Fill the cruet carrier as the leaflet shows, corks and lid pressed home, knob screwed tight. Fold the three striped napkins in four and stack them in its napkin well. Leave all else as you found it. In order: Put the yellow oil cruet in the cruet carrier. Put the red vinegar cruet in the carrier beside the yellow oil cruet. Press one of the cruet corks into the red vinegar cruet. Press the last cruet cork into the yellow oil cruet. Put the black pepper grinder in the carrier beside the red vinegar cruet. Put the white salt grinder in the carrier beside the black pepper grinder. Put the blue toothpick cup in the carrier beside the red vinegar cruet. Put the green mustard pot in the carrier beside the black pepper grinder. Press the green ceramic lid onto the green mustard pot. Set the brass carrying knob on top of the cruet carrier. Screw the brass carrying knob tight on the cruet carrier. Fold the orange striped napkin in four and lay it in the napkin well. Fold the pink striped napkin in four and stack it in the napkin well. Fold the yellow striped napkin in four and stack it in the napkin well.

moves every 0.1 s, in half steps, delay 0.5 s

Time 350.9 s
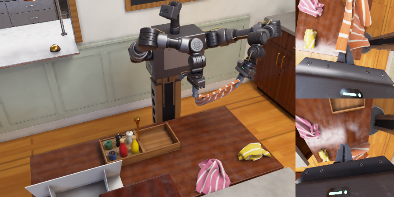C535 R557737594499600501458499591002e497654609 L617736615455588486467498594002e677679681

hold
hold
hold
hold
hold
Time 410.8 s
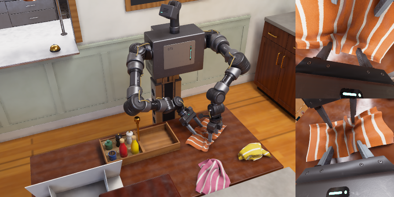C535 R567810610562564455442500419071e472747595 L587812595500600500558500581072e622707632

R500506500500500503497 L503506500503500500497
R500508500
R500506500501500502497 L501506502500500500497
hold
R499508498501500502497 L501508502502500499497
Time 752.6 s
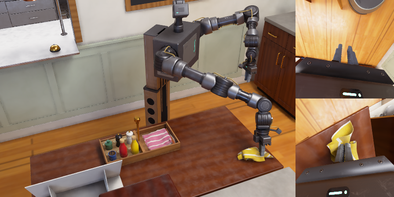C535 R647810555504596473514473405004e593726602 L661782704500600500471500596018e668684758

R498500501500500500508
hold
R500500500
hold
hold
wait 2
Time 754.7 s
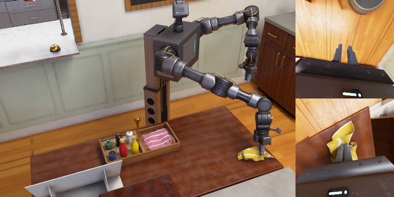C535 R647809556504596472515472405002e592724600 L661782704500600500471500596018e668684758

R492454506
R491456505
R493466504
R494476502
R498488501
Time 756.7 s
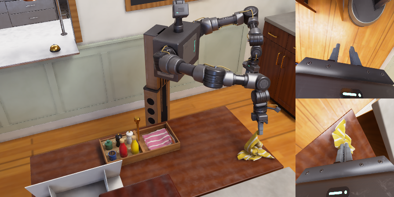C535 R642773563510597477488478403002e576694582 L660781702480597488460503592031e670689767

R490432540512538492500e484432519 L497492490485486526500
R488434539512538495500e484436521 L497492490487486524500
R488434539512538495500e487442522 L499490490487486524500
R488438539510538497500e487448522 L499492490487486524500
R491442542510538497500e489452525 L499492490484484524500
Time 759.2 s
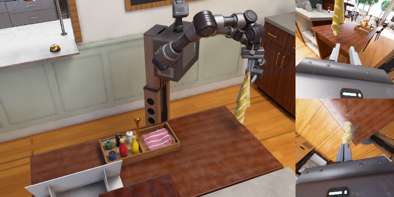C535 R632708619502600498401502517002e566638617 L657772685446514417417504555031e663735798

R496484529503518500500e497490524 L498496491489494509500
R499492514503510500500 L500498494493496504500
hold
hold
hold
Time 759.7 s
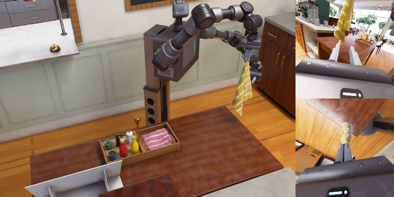C535 R631700632500600499411501545002e565634627 L657771682453491412412500547031e658748798

hold
hold
hold
hold
hold
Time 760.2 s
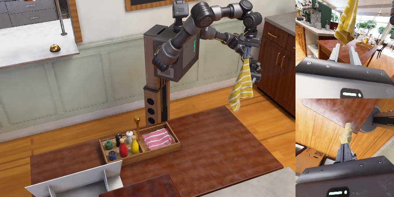C535 R631700634500600500413500549002e565633628 L657770681455487412411500546031e657750798

hold
hold
hold
hold
hold
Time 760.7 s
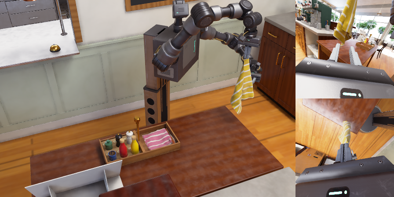C535 R631700634500600500413500549002e565633628 L657770681455488412411500546031e657750798

hold
hold
hold
hold
hold
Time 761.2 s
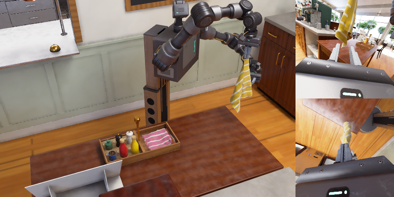C535 R631700634500600500413500549002e565633628 L657770681455488412411500546031e657750798

hold
hold
hold
hold
hold
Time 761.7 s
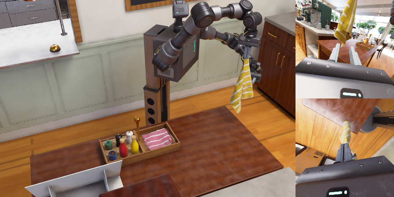C535 R631700634500600500413500549002e565633628 L657770681455488412411500546031e657750798

hold
hold
hold
hold
hold
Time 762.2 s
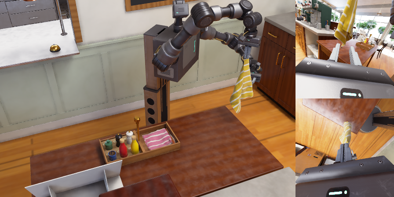C535 R631700634500600500413500549002e565633628 L657770681455488412411500546031e657750798

hold
hold
hold
hold
B500500494
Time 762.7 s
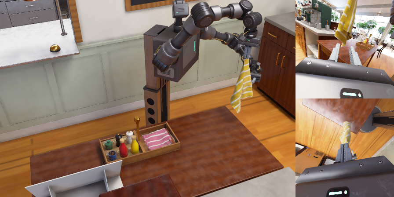C535 R631700634500600500413500549002e565633628 L657770681455488412411500546031e657750798

B500500483
B500500470
R498500494 B500500458
L498498494 B500500447
R496500495 B500500438
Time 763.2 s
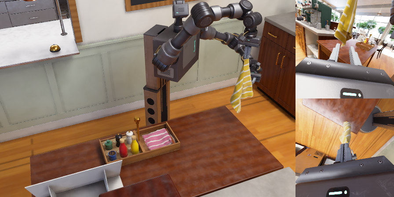C535 R631700634500600500413500549002e564633628 L657770681454488412411500546031e657750798

B500500431
L497500500 B500500426
R497498500 L497500500500502500500 B500500421
B500500421
B500500421
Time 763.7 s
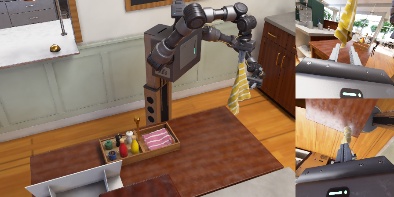C535 R616700618500600500422500563002e549633624 L649770660441488420420500560031e668750776

B500500423
B500500427
B500500434
B500500443
R501500502 L501500502 B500500453
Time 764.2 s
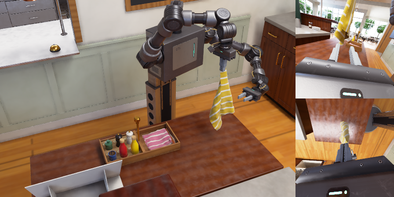C535 R584699598500600500443500582002e522633622 L628770629420488441440500580031e679750734

B500500464
R504500502 L504500502 B500500475
L504500502500498500500 B500500488
R504500502
L503500503
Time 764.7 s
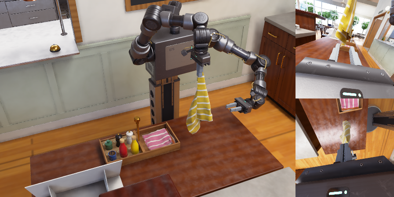C535 R555699589500600500463500593002e500633626 L605770609409488461460500592031e679750700

hold
hold
hold
hold
hold
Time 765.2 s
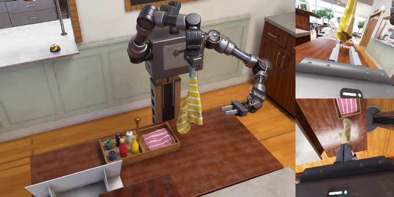C535 R550700588500600500467500595002e497633628 L600770606407488464464500593031e678750693

hold
hold
hold
hold
hold
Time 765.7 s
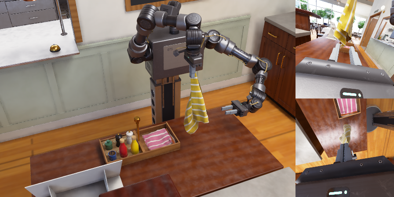C535 R550700588500600500467500595002e497633628 L601770606407488464464500593031e678750694

hold
hold
hold
hold
hold
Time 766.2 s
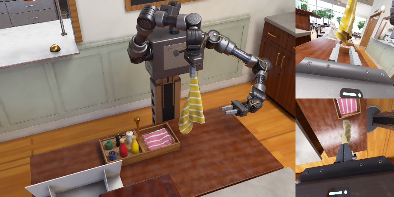C535 R550700588500600500467500595002e497633628 L601770606407488464464500593031e678750694

hold
hold
hold
hold
hold
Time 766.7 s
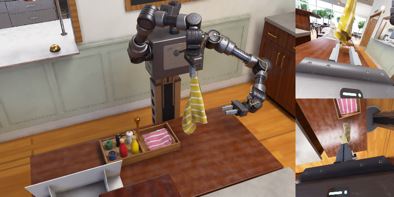C535 R550700588500600500467500595002e497633628 L601770606407488464464500593031e678750694

hold
hold
hold
hold
hold
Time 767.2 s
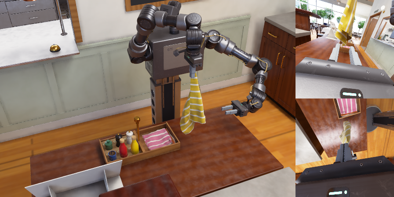C535 R550700588500600500467500595002e497633628 L601770606407488464464500593031e678750694

hold
hold
hold
R500500500500496500500
R502500499500490500500
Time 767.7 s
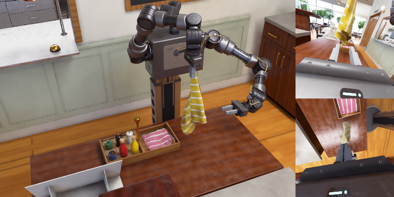C535 R550700588500600500467500595002e497633628 L601770606407488464464500593031e678750694

R503500497500482500500 L497500500
R505500496500476500500 L496498501
R506498495500472500500 L496498501
R505498493500470500500 L496498501
R505498493500468500500 L494500500
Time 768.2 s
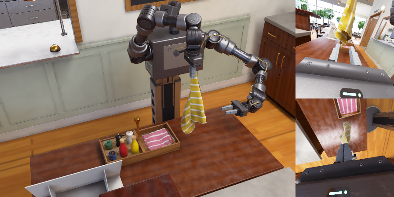C535 R550700588500600500465500594002e497633628 L601770606407488464464500593031e678750694

R506500495500468500500 L493498501
R506500495500468500500
R505500493499468498500 L496498501
R506500492499468498500 L496500501
R505500493500468500500 L494498500
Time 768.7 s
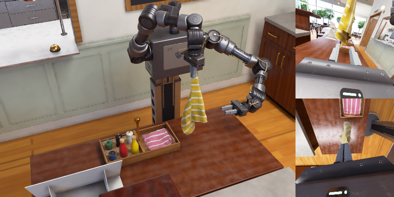C535 R551699587500600500445500583002e499633629 L600770606407488464464500593031e678750694

R506500495500468500500 L494498500
R506500495500468500500 L496498501
R506500495500468500500 L496500501
R505500493500468500500 L496500501
R505500493500468500500 L494498500
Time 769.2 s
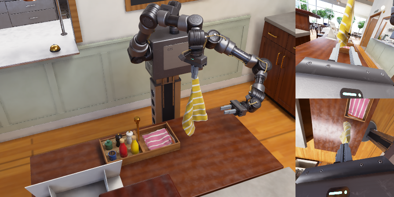C535 R553700585500600500424500566002e501633631 L598770607407488464464500593031e678750693

R506500492500468500500 L494498500
R508498494500468500500e510506497 L494498500
R506498495499468498500e509508492 L496498501
R506500495500468500500 L494498502
R505500493500468500500
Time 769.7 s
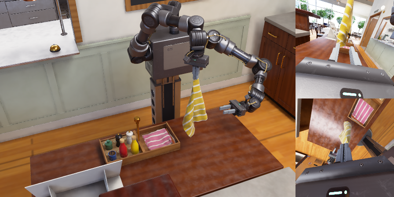C535 R554700584500600500410500543002e503633632 L597770607407488464464500593031e678750693

R505500493500468500500 L496498501
R506500495500468500500 L496500501500498500500
R505500493500470500500 L493498501
R505498493500468500500
R505498493500470500500 L497498500
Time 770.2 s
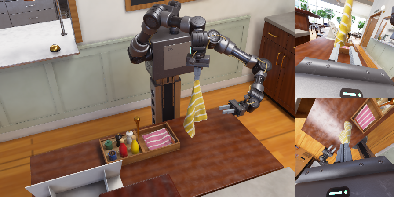C535 R556700582500600500402500518002e506634632 L596769607407488464464500593031e678750693

R506500495500472500500 L496500501
R505500496499478498500 L496500501
R503500497499484498500
hold
hold
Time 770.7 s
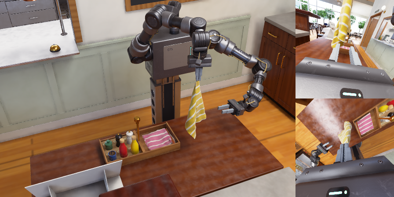C535 R557699580500600500400500491002e508634633 L595769607408488463463500593031e678751693

hold
hold
hold
R500500500497500500500
R500500500490498498500e489496496
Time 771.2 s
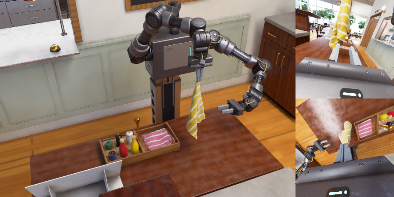C535 R558700580500600500402500480002e508634633 L595769607408488463463500593031e678751693

R500502500482498497500
R499502498475500495500e462488493
R500502497469500495500
R502500499467500492500e454490489
R502500499465500493500e456494488
R502498499467500492500
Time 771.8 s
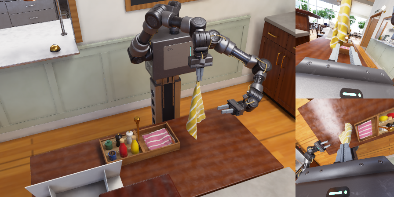C535 R558700580501600494402500480002e506634632 L595769607408488463463500593031e678751693

R502498499467500492500
R503496500467500492500
R503496500465500493500
R503496500465500493500
R503498500465500493500e492494509
